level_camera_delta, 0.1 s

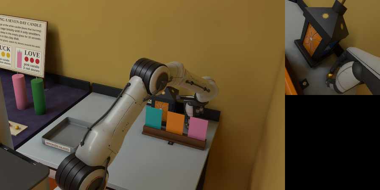R 260 783 1247, -1 100 0, -6 0 100, 10, tips 22 45 176, 22 88 178, 10 64 89, -15 60 80, -31 60 72. Base. Camera 1667, 2 45 89, 100 -4 0

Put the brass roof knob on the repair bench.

R500500500500500500490t500514496i502485496m500500500r500501499l501500500 B500500500
